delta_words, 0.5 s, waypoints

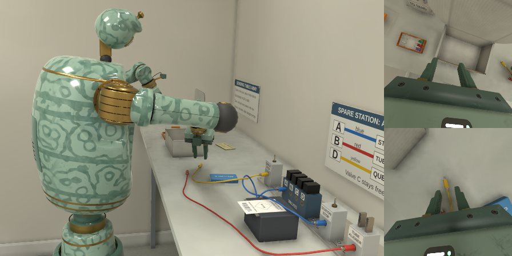R 50 446 1398, 10 94 32, 96 -1 -27, 33. L -129 312 1707, 49 85 17, 32 1 -95, 50. Base. Camera 506, 1 23 97, 100 -3 0

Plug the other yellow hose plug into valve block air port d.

R left 1 down 24 away 9 ccw 1 L right 0 B500500500
